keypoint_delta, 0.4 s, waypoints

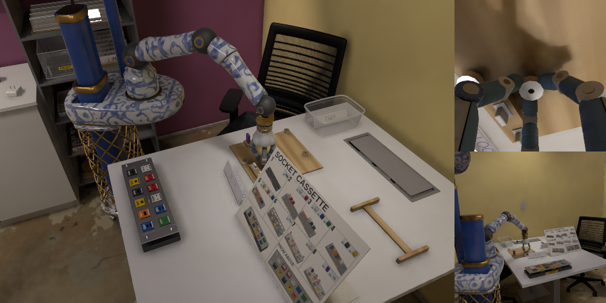R 129 929 1064, 1 100 -1, 87 -1 -49, 20, tips 0 -18 146, 17 10 146, -16 9 146. Base. Camera 962, -1 64 77, 100 2 0

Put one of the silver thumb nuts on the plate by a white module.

R470443499509499489487499511t500509496i488493494m512494494 B500500500
